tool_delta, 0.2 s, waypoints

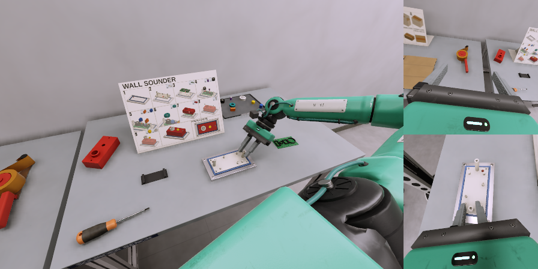R 172 501 440, -53 76 -38, -57 1 82, 23. L -595 219 -12, -25 50 83, 96 2 28, 110. Base. Head -34 43. Camera 552, 0 68 74, 100 0 0

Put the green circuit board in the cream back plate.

R513500485497500504500 L500500500500500500500 B500500500
